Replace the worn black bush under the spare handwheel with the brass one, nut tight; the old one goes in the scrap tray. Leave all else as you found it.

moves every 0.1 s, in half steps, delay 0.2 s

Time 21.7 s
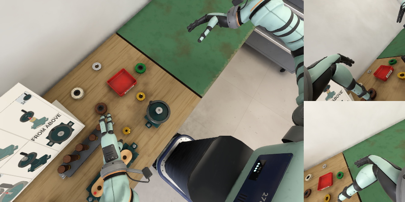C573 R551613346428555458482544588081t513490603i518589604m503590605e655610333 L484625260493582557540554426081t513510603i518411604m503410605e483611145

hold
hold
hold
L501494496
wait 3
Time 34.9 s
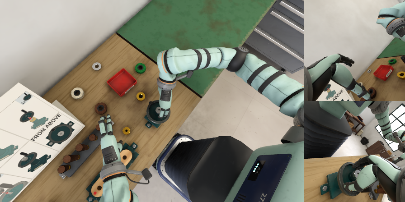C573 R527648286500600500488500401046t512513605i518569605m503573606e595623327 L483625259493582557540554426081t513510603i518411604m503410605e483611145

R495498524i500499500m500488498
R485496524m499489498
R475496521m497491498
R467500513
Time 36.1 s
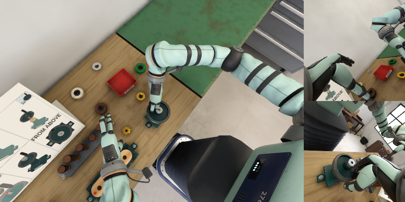C573 R518648290500600500488500401036t512513605i516558604m503564605e588620325 L483625260493582557540554426081t513510603i518411604m503410605e483611145

R529498485i501509500
R535498492i502503500
R535498498i502499500
R532498501i502496500
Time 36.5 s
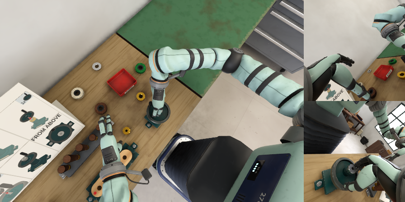C573 R521648286500600500488500401045t512513605i517574605m503566605e589622325 L483625259493582557540554426081t513510603i518411604m503410605e483611144

R529498507i500493500m502494499
R526498512m502491499
R517498517i499495500m502489498
R507498522m501488498
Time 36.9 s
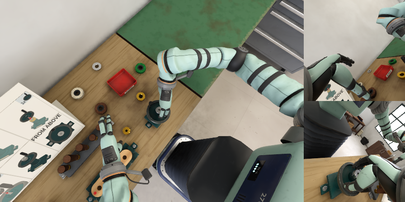C573 R527648286500600500488500401046t512513605i518569605m503573606e594623327 L483625259493582557540554426081t513510603i518411604m503410605e483611145

R495498524i500499500m500488498
R485498524m499489498
R475496521
R467498515
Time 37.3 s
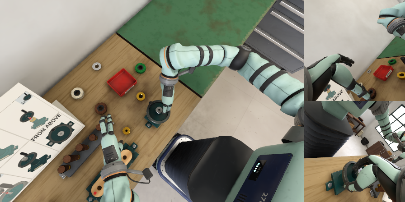C573 R529648290500600500489500401041t512513605i518566605m507566605e597622329 L484625259493582557540554426081t513510603i518411604m503410605e483611145

R460502504m496497500
R463502495m498502501
R471502487m498504501
R480500480i499507500m499506501
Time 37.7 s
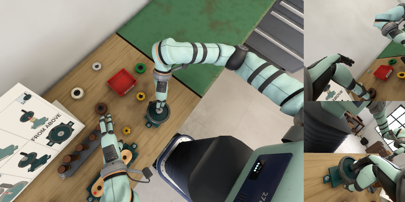C573 R522647293500600499489499401035t512513605i518561605m504558604e592620327 L484625260493582556540554426081t513510603i518411604m503410605e483611145

R488498474i499509501m500506502
R495498473i500511501m500507502
R505500474i501514502
R517500477i501513501m500501500
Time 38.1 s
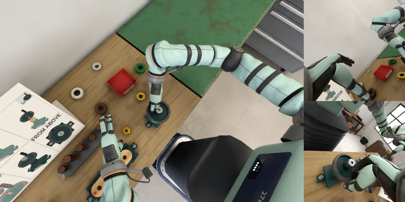C573 R518647290500600500488500401036t512513605i516558604m503564605e588620325 L484625260493582556540554426081t513510603i518411604m503410605e483611145

R526498469
R530496464
R519496477i501497500
Ri501494500
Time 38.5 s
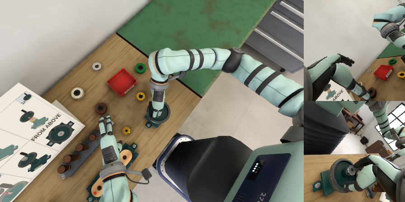C573 R521648284500600501488500401044t512513605i517572606m504566606e589621325 L483625259493582557540554426081t513510603i518411604m503410605e483611144

Ri501494500
R501498498
R502498501
R505498515
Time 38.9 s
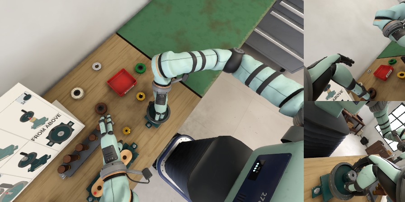C573 R522648282500600500488500401042t512513605i518567606m504566606e590622325 L483625259493582557540554426081t513510603i518411604m503410605e483611145

R509496527500498500500
R518496522
R526498510i499498499e519508505
R529498509i499496499m501494499
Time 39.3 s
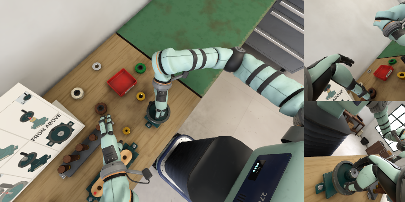C573 R523648285500600500489500401044t512513605i518569606m503569606e591621326 L483625259493582557540554426081t513510603i518411604m503410605e483611145

R527498512m501492499
R519498518m501490498
R507498522i500500501m500488498
R495498524i500501500m500488497
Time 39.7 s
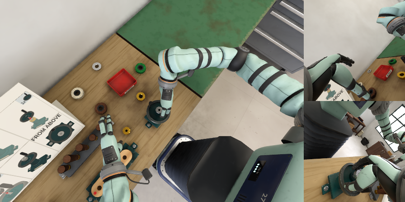C573 R528647287500600500490500401044t512513605i517565605m504572606e595622328 L484625259493582557540554426081t513510603i518411604m503410605e483611145

R485498524m499488497
R475498521m497489498
R467498513
R465502502m498501501
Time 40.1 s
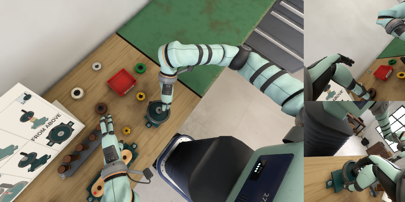C573 R527647292500600500490500400038t512513605i517565605m506560603e596621328 L484625259493582557540554426081t513510603i518411604m503410605e483611145

R469500493m498504502
R475500486i500505501m499504502
R482498480i500507501m500506501
R490498475i500509502m501505501
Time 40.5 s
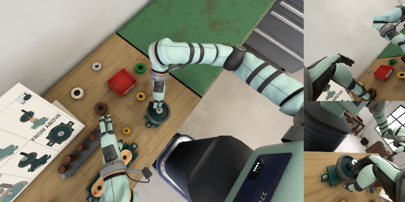C573 R520647293500600499490499401035t512513605i517560604m503560604e590620326 L483625260493582557540554426081t513510603i518411604m503410605e483611145

R495500473i501511501m500507501
R507500477i502512501
R518498479i502507500m500501500
R525496473
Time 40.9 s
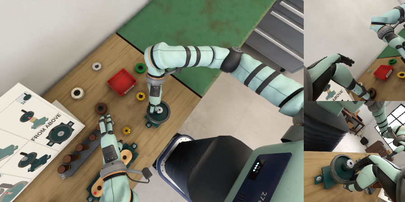C573 R518647288500600500489500401041t512513605i517567606m503566605e587620324 L483625259493582557540554426081t513510603i518411604m503410605e483611145

R527498467i501499500
R517498477i500496500
Ri499495500
Ri499495500
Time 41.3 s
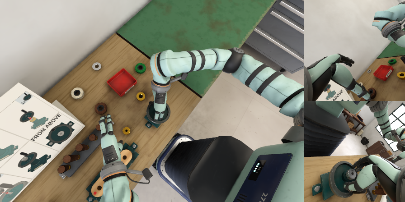C573 R522647282500600501489500401044t512513605i519571606m504566605e589621325 L484625259493582557540554426081t513510603i518411604m503410605e483611145

hold
Rt501503500i500497500m500497500
R504498500t501505500i500494500m500495500
R504498501497506501500t500505500i500494500m500495500
R504498501498534499500t500505500i500493500m500495500
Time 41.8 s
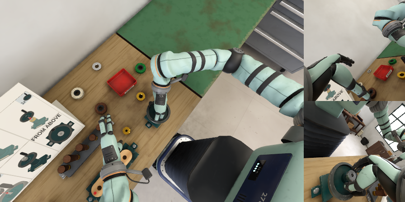C573 R522647282500600500489500401040t512513605i518566606m504566605e589622325 L483625259493582557540554426081t513510603i518411604m503410605e483611145

R502498501500562500500t500505500i500493500m500495500e538522512
R504498500500576500500t500505500i500493500m500495500
R504496500500574500500t500506500m500495500
R502496501499546502500t500506499i500498499m500495500
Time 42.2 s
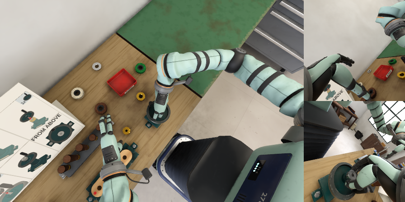C573 R522648282500600500465500406027t513519605i518558606m504559605e594624326 L483625259493582557540554426081t513510603i518411604m503410605e483611145

Rt500504498i500494498m500499499
Rt501509497i499490497m500498498
R502498501500494500500t501514496i499487497m500496498
R504498501500464500500e480500490
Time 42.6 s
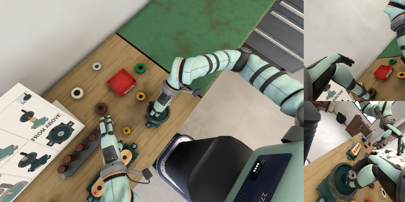C573 R522647282500600499435499424023t513521605i518556606m503556606e600625328 L484625259493582557540554426081t513510603i518411604m503410605e483611145

R504498501500434500500
R502496501500420500500
R502496501502416501500
R502496501502416501500
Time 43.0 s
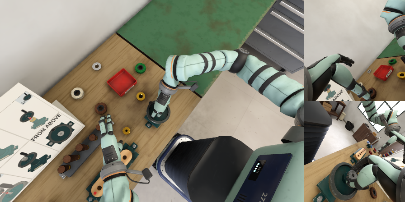C573 R523648282500600499456499410021t512522604i518556606m503556605e596625327 L484625259493582557540554426081t513510603i518411604m503410605e483611145

R502496501500422500500
R502488501500452500500
R503478499
R504464500500510500500e500488504
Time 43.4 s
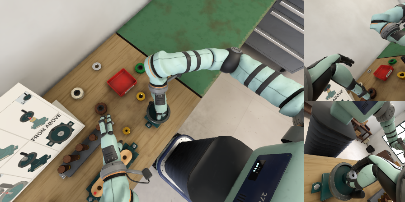C573 R522648282500600499516499401021t512522604i518555606m503556605e584618323 L483625259493582557540554426081t513510603i518411604m503410605e483611145

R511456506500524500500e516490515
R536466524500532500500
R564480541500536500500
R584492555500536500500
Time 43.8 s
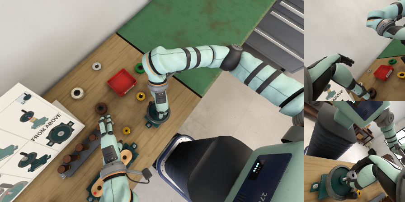C573 R523641283500600500514500401021t512522604i518555606m503556605e584615324 L483625259493582557540554426081t513510603i518411604m503410605e483611145

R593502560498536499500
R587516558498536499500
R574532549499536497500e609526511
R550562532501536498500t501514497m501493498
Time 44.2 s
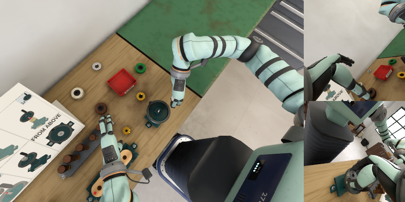C573 R539639293499600500486499401021t512522604i518555606m503556605e607616334 L484625259493582557540554426081t513510603i518411604m503410605e483611145

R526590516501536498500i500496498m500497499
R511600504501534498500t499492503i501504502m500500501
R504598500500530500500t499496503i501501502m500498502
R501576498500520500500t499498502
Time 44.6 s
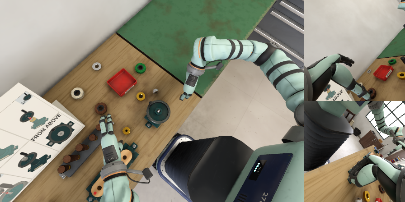C573 R550653301500600499460499409000t514535602i517544603m504551604e627625334 L484625259493582557540554426081t513510603i518411604m503410605e483611145

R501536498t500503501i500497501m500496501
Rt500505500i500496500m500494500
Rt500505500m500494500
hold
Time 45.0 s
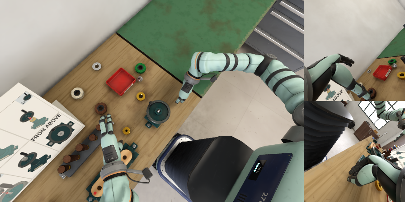C573 R550669301500600499446499416004t513531604i518545605m504549606e632634329 L484625260493582557540554426081t513510603i518411604m503410605e483611145

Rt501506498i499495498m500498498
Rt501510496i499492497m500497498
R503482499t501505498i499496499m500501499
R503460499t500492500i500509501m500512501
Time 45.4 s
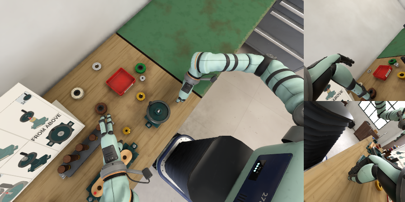C573 R550669301500600499446500416000t513535605i518543605m504543605e632634329 L484625259493582557540554426081t513510603i518411604m503410605e483611145

R500434500t501480501i500518501m500517501
R500412500t501478501i501520501m500519501
R502398501i500516499m500513500
R501392498
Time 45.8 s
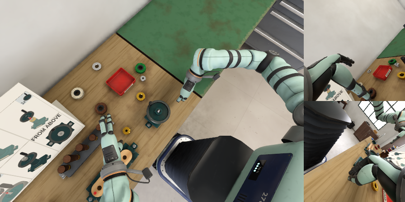C573 R550661301500600500446500416009t513529604i518549606m504552605e631630332 L484625260493582557540554426081t513510603i518411604m503410605e483611145

R479414482498490499500
R450450462500476500500e410486501
R429478450500466500500
R420494445500462500500
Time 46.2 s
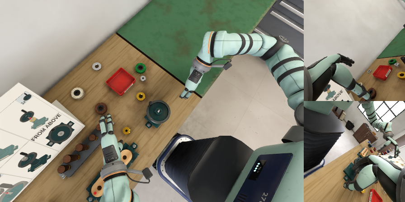C573 R549640300500600499449500414039t513514605i518565605m504565605e626617337 L484625259493582557540554426081t513510603i518411604m503410605e483611145

R422500445500464500500
R430500448501466503500
R445498458501472503500
R462498471501482503500
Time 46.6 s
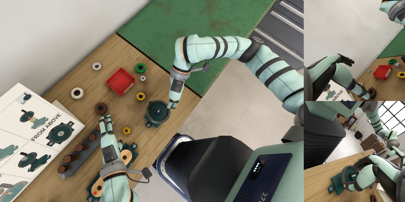C573 R532638289501600499473500404040t513513605i518565605m504565605e601616333 L483625260493582557540554426081t513510603i518411604m503410605e483611145

R480500484501490503500
hold
R503498499499500502500
hold
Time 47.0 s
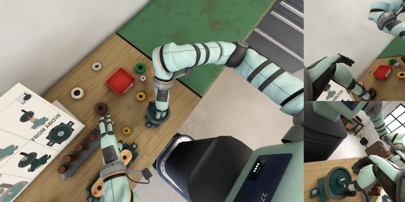C573 R522638282501600500489500401040t513513605i518565605m504565605e588615327 L483625259493582557540554426081t513510603i518411604m503410605e483611145

hold
R502506501
R504516501
R504524501
